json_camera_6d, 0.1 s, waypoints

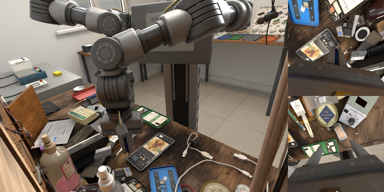R -82 5 724, 11 88 47, -68 -27 68, 88. L -49 161 526, 12 88 46, -99 8 9, 8. Base. Camera 425, -11 -88 -47
{"right": {"position": [-0.082, 0.005, 0.724], "rotation": [-0.722, 0.395, -0.568, -0.683, -0.271, 0.679], "gripper": 0.088}, "left": {"position": [-0.049, 0.161, 0.526], "rotation": [-0.042, 0.471, -0.881, -0.992, 0.083, 0.092], "gripper": 0.008}, "base": [0.000, 0.000, 0.000]}

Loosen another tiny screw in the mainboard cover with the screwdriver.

{"right": {"position": [-0.081, 0.005, 0.723], "rotation": [-0.713, 0.400, -0.576, -0.692, -0.266, 0.671], "gripper": 0.088}, "left": {"position": [-0.049, 0.163, 0.527], "rotation": [-0.051, 0.467, -0.883, -0.992, 0.078, 0.099], "gripper": 0.000}, "base": [0.000, 0.000, 0.001]}
